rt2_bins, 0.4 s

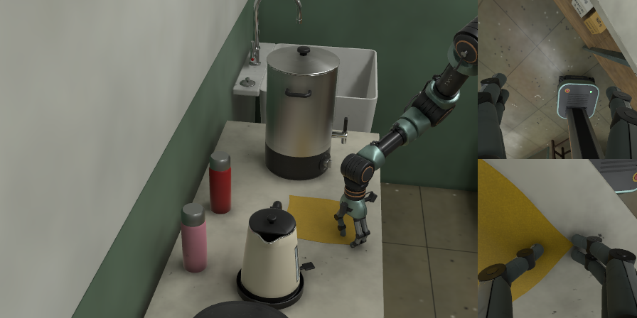R 292 -382 16, 1 1 -100, 2 100 1, 36, tips 0 -27 145, 12 26 147, -12 26 147. L 544 238 161, 0 0 -100, 0 -100 0, 126, tips 0 75 145, 12 -74 147, -12 -74 147. Camera 1380 611 1161, -49 -70 -52, -82 57 0

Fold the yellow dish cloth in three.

0 128 124 129 128 128 128 209 128 130 127 128 125 128 128 124 128 128 128 128 128 128 128 0 128 128 128 128 128 128 128 128 128
